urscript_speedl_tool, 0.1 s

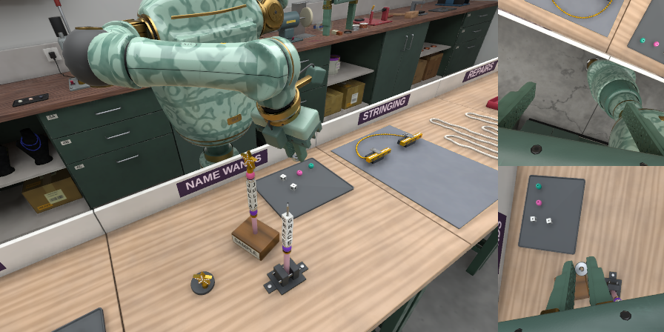R 74 301 452, 27 91 32, 75 1 -66, 16. L 277 170 964, 0 100 0, -78 0 -63, 110. Base. Camera 564, -4 59 81, 100 7 0

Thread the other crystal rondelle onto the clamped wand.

speedl(in_tool([-0.175, 0.104, -0.090, -0.28, -0.03, 0.58]), a=5) # right
rq_move(227) # right
speedl(in_tool([0.000, 0.000, 0.000, 0.00, 0.00, 0.00]), a=5) # left
rq_move(0) # left
set_base([0.000, 0.000, 0.00])
